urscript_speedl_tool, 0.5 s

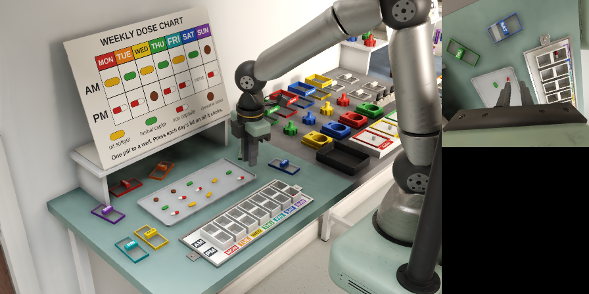R 67 690 1108, 0 100 -1, 50 -1 -86, 19. Base. Camera 1616, 0 51 86, 100 1 0

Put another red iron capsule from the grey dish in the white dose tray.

speedl(in_tool([-0.018, -0.040, 0.048, 0.00, 0.00, 0.08]), a=5)
rq_move(211)
set_base([0.000, 0.000, 0.000])
